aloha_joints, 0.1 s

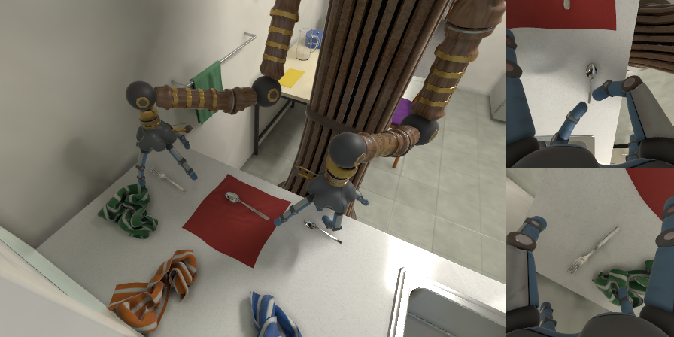R joints -20 20 47 95 -15 -108 -33, 621 -399 1007, 0 0 -100, 100 6 0, 195, tips 0 -110 179, 145 0 158, 0 110 179, -144 0 159. L joints -57 -8 42 119 6 -113 70, 468 164 1009, 0 0 -100, -62 -79 0, 20, tips 0 20 163, 146 0 157, 0 -19 163, -146 0 157. Torso joints 637. Camera 936 250 1701, -53 -40 -75, -61 79 0
[-0.992, -0.135, 0.727, 2.081, 0.097, -1.979, 1.215, 0.10, 0.000, 0.020, 0.163, 0.146, 0.000, 0.157, 0.000, -0.019, 0.163, -0.146, 0.000, 0.157, -0.357, 0.350, 0.826, 1.649, -0.263, -1.878, -0.576, 1.00, 0.000, -0.110, 0.179, 0.145, 0.000, 0.158, 0.000, 0.110, 0.179, -0.144, 0.000, 0.159, 0.637]

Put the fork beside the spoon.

[-0.992, -0.135, 0.727, 2.081, 0.097, -1.979, 1.215, 0.10, 0.000, 0.020, 0.163, 0.146, 0.000, 0.157, 0.000, -0.020, 0.163, -0.146, 0.000, 0.158, -0.356, 0.351, 0.825, 1.645, -0.264, -1.874, -0.575, 0.91, 0.000, -0.096, 0.179, 0.146, 0.000, 0.158, 0.000, 0.098, 0.179, -0.146, 0.000, 0.158, 0.637]
